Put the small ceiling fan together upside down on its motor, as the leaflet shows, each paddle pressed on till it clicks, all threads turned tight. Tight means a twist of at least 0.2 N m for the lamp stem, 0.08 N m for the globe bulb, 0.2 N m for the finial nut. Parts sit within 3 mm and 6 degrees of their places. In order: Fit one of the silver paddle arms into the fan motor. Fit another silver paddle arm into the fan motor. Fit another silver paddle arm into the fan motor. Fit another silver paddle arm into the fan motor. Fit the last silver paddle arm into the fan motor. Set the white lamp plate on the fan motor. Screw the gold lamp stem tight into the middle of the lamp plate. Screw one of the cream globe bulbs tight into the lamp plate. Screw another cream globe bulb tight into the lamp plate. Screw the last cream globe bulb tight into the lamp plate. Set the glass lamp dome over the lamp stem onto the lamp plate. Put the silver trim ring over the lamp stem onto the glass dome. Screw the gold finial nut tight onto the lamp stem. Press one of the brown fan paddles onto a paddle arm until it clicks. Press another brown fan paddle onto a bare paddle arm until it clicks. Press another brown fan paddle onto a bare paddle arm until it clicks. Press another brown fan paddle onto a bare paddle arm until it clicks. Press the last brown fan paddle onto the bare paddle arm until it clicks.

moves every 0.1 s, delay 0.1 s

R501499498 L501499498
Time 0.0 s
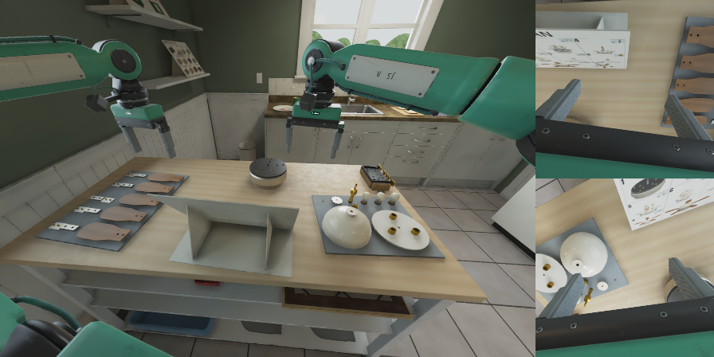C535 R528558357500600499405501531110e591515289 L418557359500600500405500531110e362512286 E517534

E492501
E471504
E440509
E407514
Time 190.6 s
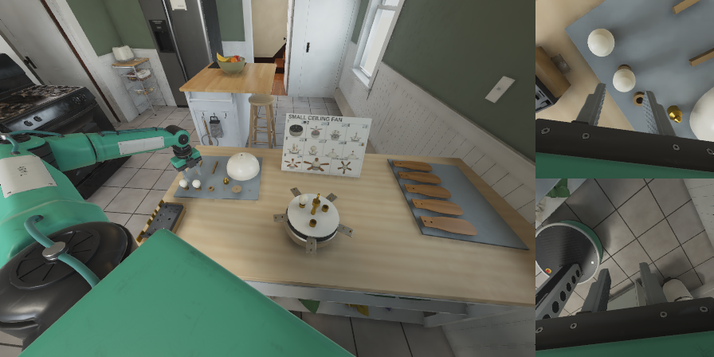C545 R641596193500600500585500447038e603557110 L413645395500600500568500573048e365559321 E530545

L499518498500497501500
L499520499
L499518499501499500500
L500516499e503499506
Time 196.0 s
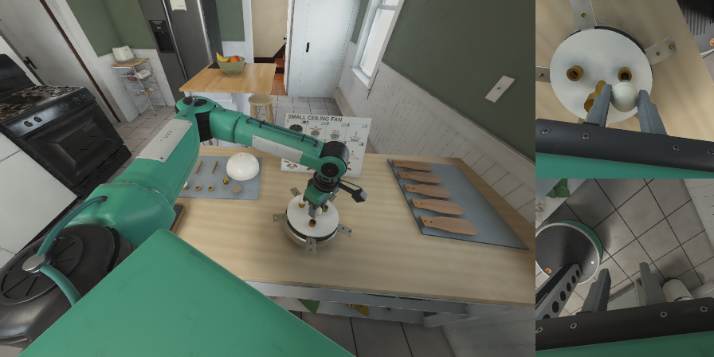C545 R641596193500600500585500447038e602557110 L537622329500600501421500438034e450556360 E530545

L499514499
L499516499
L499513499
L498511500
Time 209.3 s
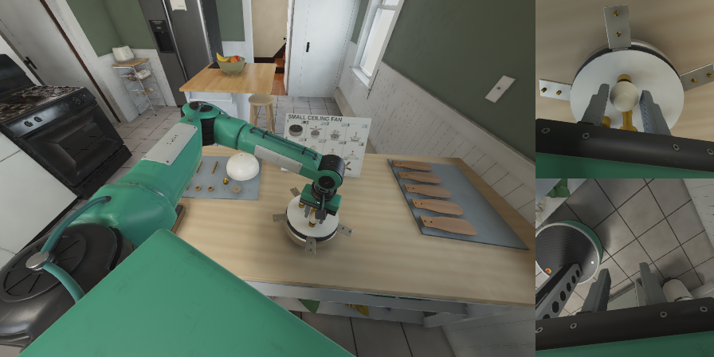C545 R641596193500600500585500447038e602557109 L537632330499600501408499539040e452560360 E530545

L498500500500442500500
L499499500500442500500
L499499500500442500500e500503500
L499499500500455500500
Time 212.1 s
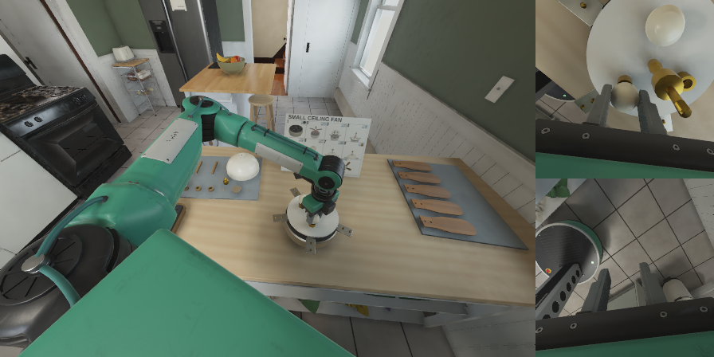C545 R641596193500600500585500447038e602557110 L538633330499600501594500533033e453555360 E530545

L498500500500559500500
L498500500500558499500e500496500
L498500500500558500500
L498500500500558500500
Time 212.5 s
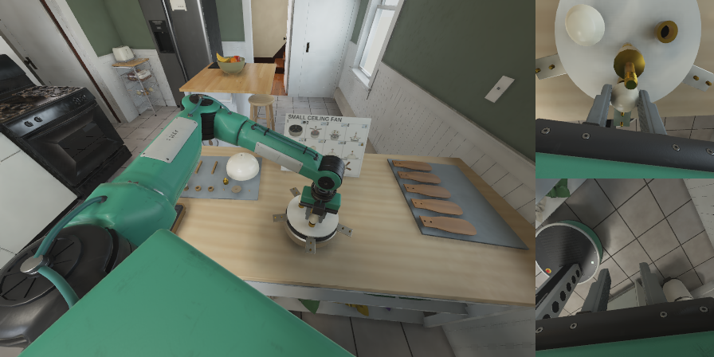C545 R641597193500600500585500447038e602557110 L537633330499600501585501448033e453554360 E530545

L498500500500558500500e501497500
L498500500500558500500
L498500500500558500500
L498500500500546500500
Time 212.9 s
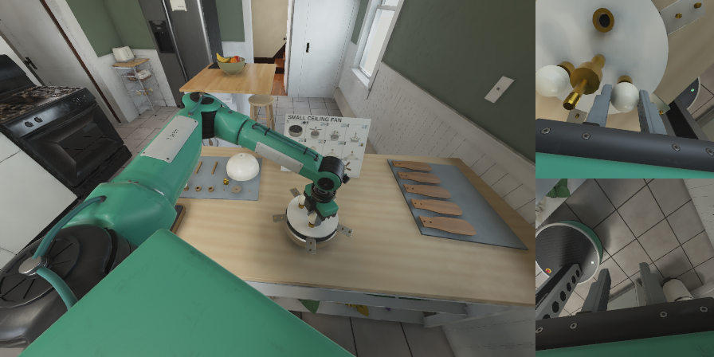C545 R641597193500600500585500447038e601557110 L537633330499600501524501403033e453554360 E530545

L498500500500522500500
hold
hold
L498500500500500500510
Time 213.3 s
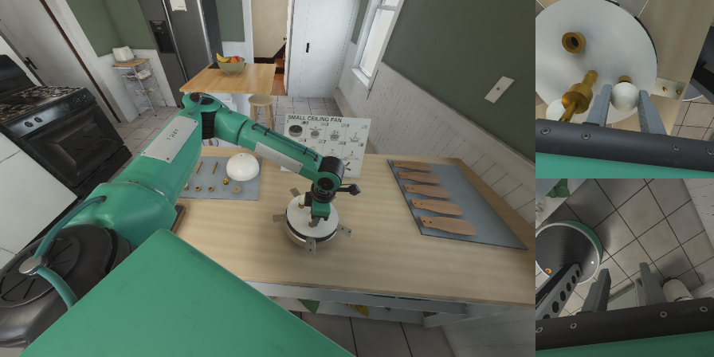C545 R641597193500600500585500447038e601557110 L537633330500600501483501402033e453554360 E530545

L498500500500500500507
hold
hold
L499500500500496500500
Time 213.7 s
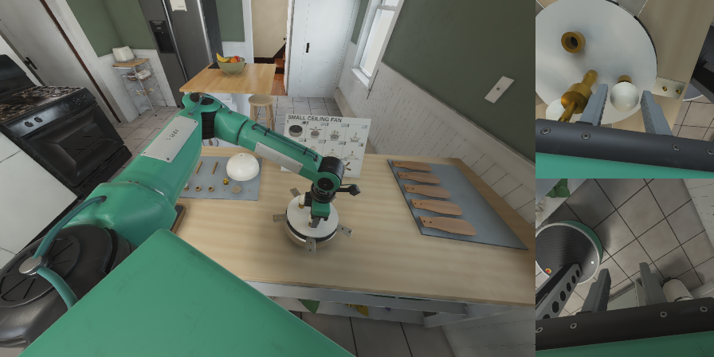C545 R641597193500600500585500447038e602557110 L537633330499600501482501402043e453554360 E530545

L499500500500477500500e501499500
L499499500500457500500
L498498500500448500500e500499500
L498498501500447500500
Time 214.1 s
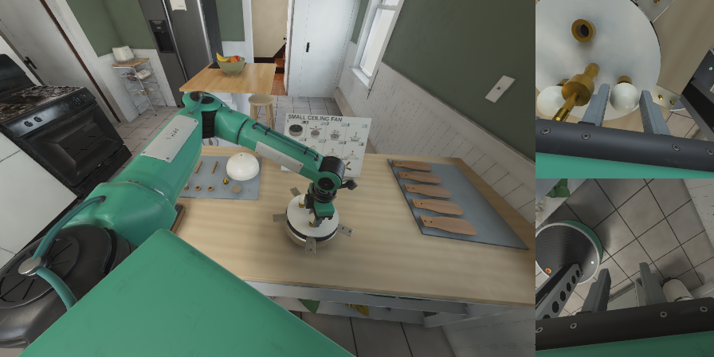C545 R641596193500600500585500447038e602557110 L537633330499600501516501401040e454553360 E530545

L498499500500447500500
L499500499500447500500
L499500499500448500500e501500500
L499499499500446500500
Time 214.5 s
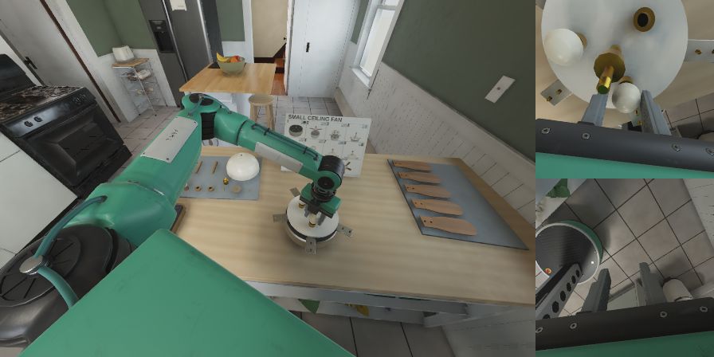C545 R641596193500600500585500447038e602557109 L537633330499600501587501451040e453554360 E530545

L499499499501447500500
L498500499501447500500
L499499500500447499500e499501500
L499499500500451500500
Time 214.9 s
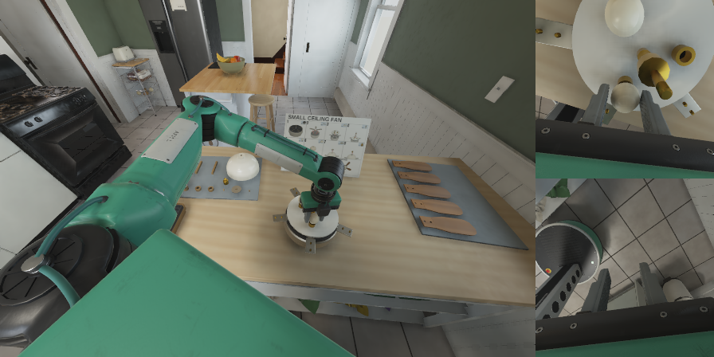C545 R641596193500600500585500447038e602558109 L537633330499600501595500530040e453556360 E530545

L499499500500470500500
L499499500500490500489
hold
hold
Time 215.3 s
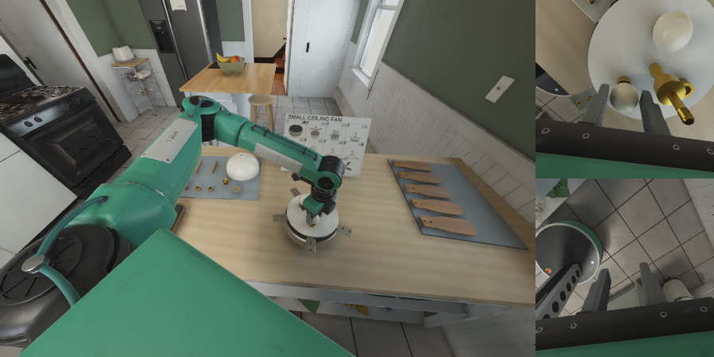C545 R641596193500600500585500447038e602557109 L537633330499600501578500563034e453556360 E530545

L499499500500500500500
L499499500500503500500
L499499500500522500500
L499499500500542500500
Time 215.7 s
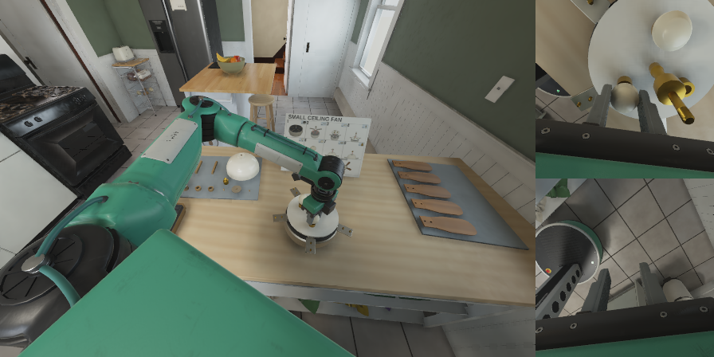C545 R641596193500600500585500447038e602557110 L537633330499600501582500558033e453556360 E530545

L499499500500550500500e501497500
L498499499500551500500
L498499499500552500500e501496500
L498499499500552500500
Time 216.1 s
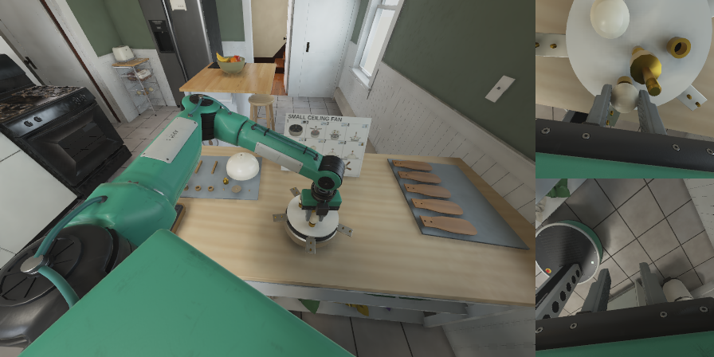C545 R641596193500600500585500447038e602557110 L537633330499600501599501486033e453555360 E530545

L498499499500552500500
L498499499500551500500e501497500
L498499500500551500500
L498499500500552500500
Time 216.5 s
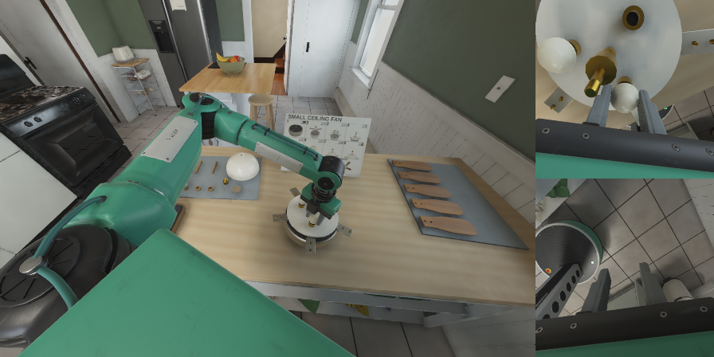C545 R640596193500600500585500447038e601557109 L538633330500600501560501420033e453554360 E530545

L498499500500552500500e501495500
L497500500500550500500
L498500500500532500500
L498500500500512500500
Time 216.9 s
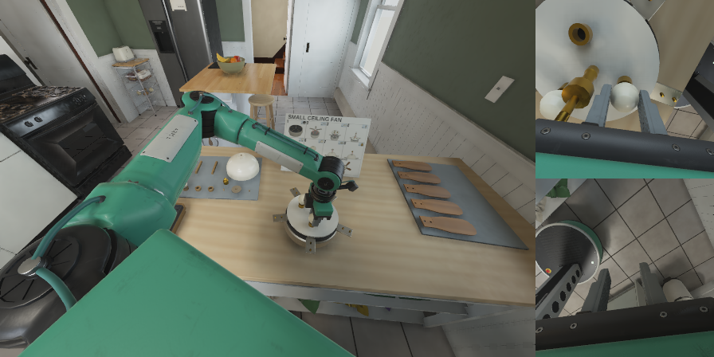C545 R641596193500600500585500447038e602557110 L537633330499600501491501400034e454553360 E530545

hold
hold
L498499500500501500510
L498499500500501500507
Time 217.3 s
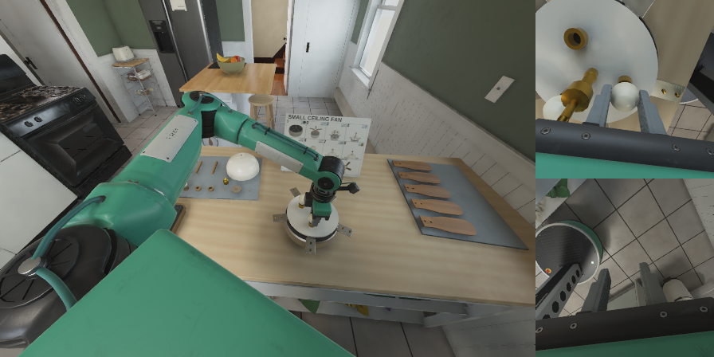C545 R641596193500600500585500447038e602557110 L537633330499600501489501401033e454553360 E530545

hold
hold
L499498500
L499487500
L499473500500500500509
